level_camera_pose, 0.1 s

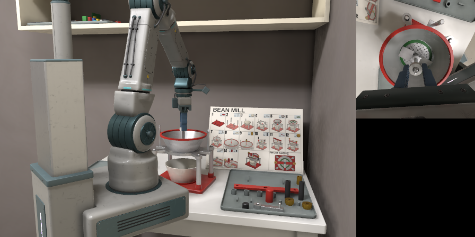R 20 265 1316, 0 100 1, 10 1 -100, 28. Base. Camera 495, 0 17 98, 100 0 0
R505566579500600501510501400028 B500500500

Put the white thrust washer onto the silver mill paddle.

R505567579500600501510501400000
